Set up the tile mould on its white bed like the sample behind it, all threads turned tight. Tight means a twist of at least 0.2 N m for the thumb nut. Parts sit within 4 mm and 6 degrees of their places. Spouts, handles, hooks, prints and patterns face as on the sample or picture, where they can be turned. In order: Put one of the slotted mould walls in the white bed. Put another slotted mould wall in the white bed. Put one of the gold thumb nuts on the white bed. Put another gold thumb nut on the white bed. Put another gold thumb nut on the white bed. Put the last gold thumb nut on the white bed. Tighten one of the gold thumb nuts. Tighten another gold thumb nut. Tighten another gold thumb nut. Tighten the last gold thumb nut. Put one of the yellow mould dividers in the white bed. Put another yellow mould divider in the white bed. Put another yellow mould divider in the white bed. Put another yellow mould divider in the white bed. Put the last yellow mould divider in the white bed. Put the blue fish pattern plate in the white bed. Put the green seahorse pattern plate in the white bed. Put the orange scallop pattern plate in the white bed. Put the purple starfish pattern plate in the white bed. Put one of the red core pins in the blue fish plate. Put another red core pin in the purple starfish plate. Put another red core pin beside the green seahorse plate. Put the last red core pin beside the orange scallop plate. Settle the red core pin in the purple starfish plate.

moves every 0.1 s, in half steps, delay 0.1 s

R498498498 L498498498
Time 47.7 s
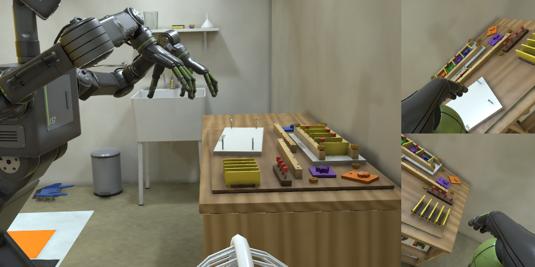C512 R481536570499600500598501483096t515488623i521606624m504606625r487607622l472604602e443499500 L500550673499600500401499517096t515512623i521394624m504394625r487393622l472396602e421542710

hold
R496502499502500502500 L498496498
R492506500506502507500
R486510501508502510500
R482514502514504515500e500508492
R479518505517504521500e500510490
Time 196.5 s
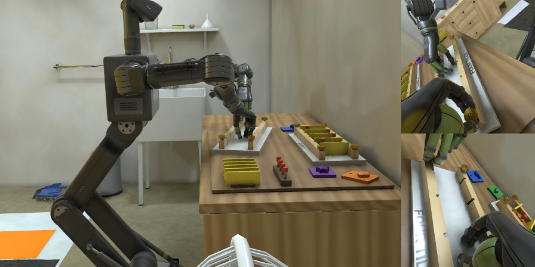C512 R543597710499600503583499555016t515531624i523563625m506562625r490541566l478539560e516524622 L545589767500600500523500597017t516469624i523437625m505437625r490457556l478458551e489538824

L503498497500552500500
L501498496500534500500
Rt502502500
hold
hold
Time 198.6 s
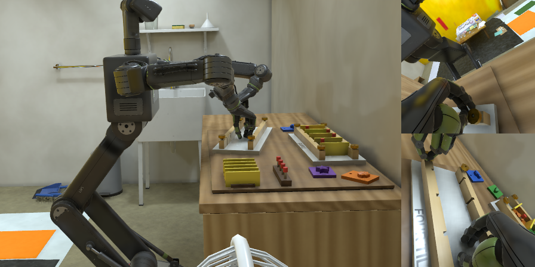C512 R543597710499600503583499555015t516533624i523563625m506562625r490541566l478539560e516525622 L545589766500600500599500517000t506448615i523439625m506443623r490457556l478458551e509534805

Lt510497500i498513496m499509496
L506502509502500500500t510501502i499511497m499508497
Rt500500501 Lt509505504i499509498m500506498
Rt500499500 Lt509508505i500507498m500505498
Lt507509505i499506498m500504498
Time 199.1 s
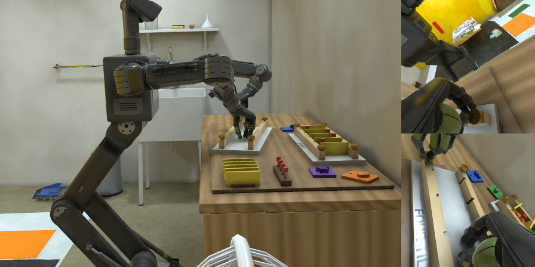C512 R543597710499600504583499555014t516533625i523563625m506562625r490541566l478539560e516525622 L545589765500600500599500514000t507448617i524439626m507441625r490457556l478458551e509533805

Lt506514506i499502499m500500499r500501502l500501501
Rt499498500 Lt505521507i499496500m500494500r500502506l501503503e500492502
Rt499498501 Lt504527507i500492500m500490500r500502505l501502507
Lt504529507i500491500r500502507
Lt506532507i500494500m500494500r500501505l500500504
Lt509535507i500498500
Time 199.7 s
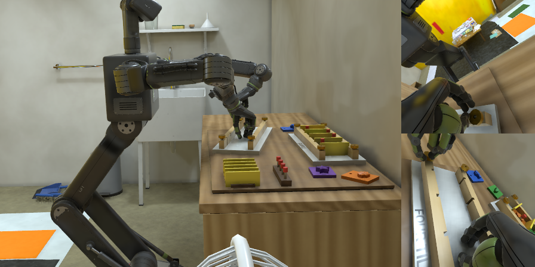C512 R543597710500600504583498555015t515533624i523563625m506562625r490541566l478539560e516525622 L545588765500600500599500514006t506453617i524432626m507432626r490459562l479461557e509532804

Rt499497501 Lt511538507r500500502l500500502
Rt499496501 L513508513t513541507l500500501
Lt516544506
Rt499495502 Lt518547506
Rt499494502 Lt520548504
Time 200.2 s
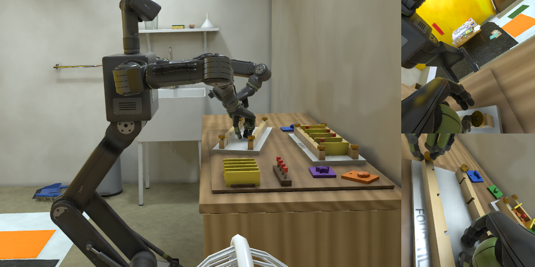C512 R543597710500600504583498555014t515534624i523563625m506562625r490541566l478539560e516525623 L544588765499600499599501513014t507459618i524430626m507430625r490460566l478461559e509532804

Lt506507500
Lt494481501
Lt492475501
Lt493481500
Rt500499500 Lt496491499
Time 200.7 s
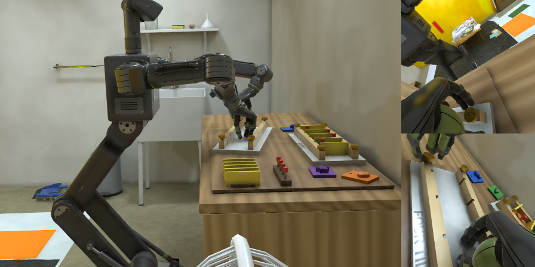C512 R544597710499600503583499555018t515530625i523563625m506562625r490541566l478539560e516524623 L546589767500600500599500515041t519486626i524430626m507430625r490460566l478461559e509532805

hold
Rt500499500 L498498498
hold
hold
Rt500500501
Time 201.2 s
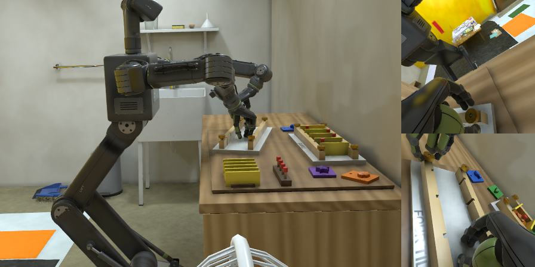C512 R544597710499600503583499555017t515530624i523563625m506562625r490541566l478539560e516524623 L545589767500600501599500515032t515477625i524430626m507430625r490460566l478461559e509532805

hold
L502500500500492500500
L504500501500480500500
L504500501500464500500
Rt500500501 L502498502500452500500
L500498502500450500500e478498530
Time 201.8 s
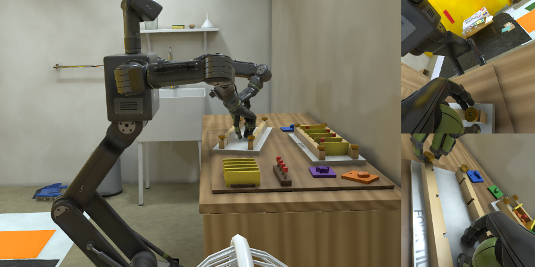C512 R544597710499600503583499555017t515531624i523563625m506562625r490541566l478539560e516524623 L546589767500600501592500539032t515477625i524430626m507430625r490460566l478461559e507533808

L498500500500458500500
L500498498500474500500
L500498498500488498500
hold
L500500498
